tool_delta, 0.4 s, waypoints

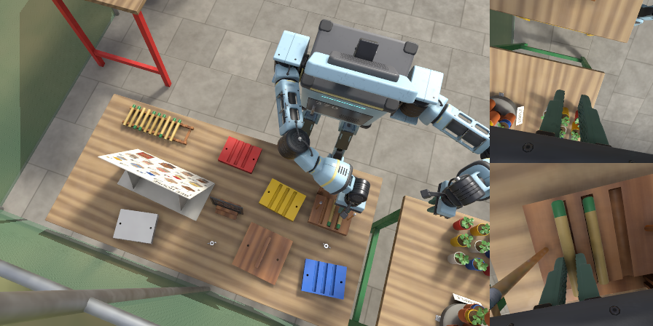R 374 1475 300, -8 98 -18, -94 -1 35, 14. L 621 1216 262, -1 100 -1, 34 1 94, 20. Base. Camera 1540, -3 94 33, 100 3 0

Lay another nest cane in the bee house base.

R496500515500500500486 L500500500
